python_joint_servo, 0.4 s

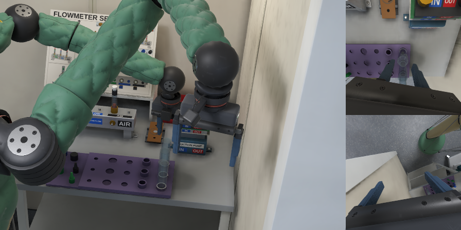R joints 121 14 52 130 49 91 26, 80 -650 565, 0 0 -100, 0 100 0, 110. L joints 98 -16 -111 70 105 -71 81, 695 -411 157, 1 0 -100, -2 -100 0, 46. Torso joints 759. Base. Camera -871 -811 1272, 82 20 -54, 28 -96 7
right.servo_j([2.112, 0.237, 0.907, 2.264, 0.853, 1.588, 0.454])
right.gripper.move(0.110)
left.servo_j([1.716, -0.274, -1.930, 1.221, 1.837, -1.244, 1.408])
left.gripper.move(0.046)
torso.move(0.759)
base.move(0.000, 0.000, 0.000)

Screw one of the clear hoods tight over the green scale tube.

right.servo_j([2.112, 0.237, 0.906, 2.263, 0.852, 1.589, 0.454])
left.servo_j([1.679, -0.283, -1.963, 1.207, 1.817, -1.212, 1.408])
